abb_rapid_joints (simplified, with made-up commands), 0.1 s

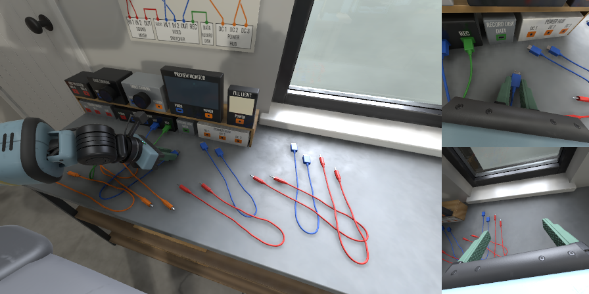R joints 128 80 -63 129 80 -79 42, 505 -343 264, 69 11 -71, 15 -99 -1, 110. L joints 103 75 -84 125 50 -41 38, 537 285 20, 63 -31 -71, -45 -89 0, 19. Torso joints 276. Base. Head 17 46. Camera 230 24 433, 67 21 -72, 29 -96 0
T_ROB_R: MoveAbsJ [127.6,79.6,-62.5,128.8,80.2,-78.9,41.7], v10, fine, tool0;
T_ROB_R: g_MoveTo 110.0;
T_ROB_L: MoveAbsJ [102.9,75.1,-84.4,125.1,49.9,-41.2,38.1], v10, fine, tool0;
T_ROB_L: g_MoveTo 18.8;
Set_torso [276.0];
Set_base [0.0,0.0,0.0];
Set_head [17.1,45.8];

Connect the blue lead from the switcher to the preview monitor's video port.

T_ROB_L: MoveAbsJ [105.9,76.9,-81.9,127.8,54.5,-45.2,37.2], v200, fine, tool0;
T_ROB_L: g_MoveTo 0.0;
